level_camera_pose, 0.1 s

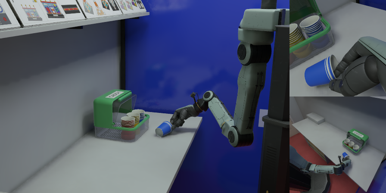R 159 696 1950, -58 66 -47, -47 19 86, 0, tips 20 43 149, 22 69 151, 8 53 90, -13 49 80. Base. Camera 742, 0 26 97, 100 -1 0
R540674737442566453453519586000t500500500i500500500m500500500r500500500 B500500500

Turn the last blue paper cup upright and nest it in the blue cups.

R539674737441566453453519586000t499505500i500494500
